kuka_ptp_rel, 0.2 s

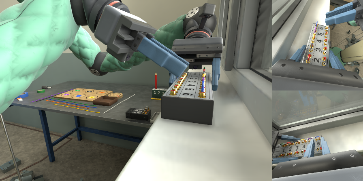R joints 14 0 -53 122 -36 -96 -133, 605 127 335, 82 -9 -56, -11 -99 1, 21. L joints 14 40 -17 112 90 -86 117, 632 229 287, -9 -76 -64, -99 11 0, 75. Torso joints 921. Camera 614 -126 367, -28 92 -27, 96 28 -4

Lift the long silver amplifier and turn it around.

R: PTP_REL {A1 -0.08, A2 -0.37, A3 0.75, A4 -0.48, A5 0.08, A6 0.65, A7 -0.53}
L: PTP_REL {A1 -0.04, A2 0.00, A3 0.00, A4 -0.06, A5 0.00, A6 0.03, A7 -0.10}
L: GRIP(64.9)
